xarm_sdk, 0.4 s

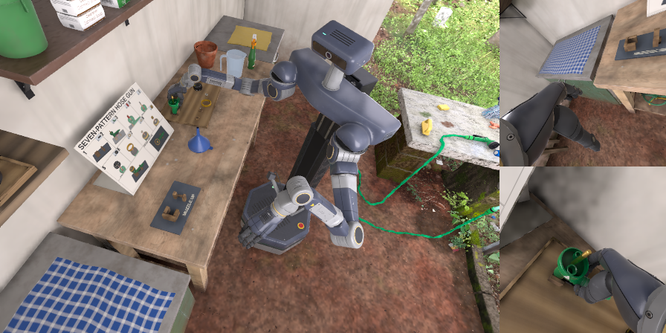R 462 -609 44, 0 0 -100, 78 -63 0, 20, tips 15 30 124, 24 65 125, 7 65 125, -10 40 61, -21 40 55. L 490 275 173, 0 0 -100, -100 0 0, 96, tips 15 12 123, 21 -106 124, 4 -106 125, -13 -107 122, -28 -104 102. Base. Camera 749 499 982, -38 -47 -80, -86 50 11
right.set_servo_cartesian([462.5, -609.4, 44.4, -179.9, -0.1, 51.0])
right.set_gripper_position(178)
right.move_thumb(15.2, 29.8, 124.1)
right.move_index(24.2, 64.6, 125.4)
right.move_middle(6.9, 65.2, 125.0)
right.move_ring(-9.7, 39.9, 60.8)
right.move_little(-21.1, 39.7, 54.8)
left.set_servo_cartesian([489.9, 275.1, 172.9, 179.9, 0.0, -90.0])
left.set_gripper_position(850)
left.move_thumb(15.1, 12.0, 123.1)
left.move_index(21.1, -105.7, 124.2)
left.move_middle(4.0, -106.2, 125.3)
left.move_ring(-12.5, -106.9, 121.5)
left.move_little(-28.1, -104.4, 102.2)
base.move(0.0, 0.0, 0.0)

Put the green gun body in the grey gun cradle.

right.set_servo_cartesian([463.2, -607.9, 75.1, -179.9, -0.1, 51.0])
right.set_gripper_position(46)
right.move_thumb(17.1, 50.7, 117.1)
right.move_index(22.6, 54.0, 122.4)
right.move_middle(6.2, 54.5, 121.1)
right.move_ring(-9.7, 40.9, 57.3)
right.move_little(-21.1, 40.4, 53.1)
left.set_servo_cartesian([489.9, 275.2, 172.9, 179.9, 0.0, -90.0])
base.move(-0.2, -0.1, 0.0)
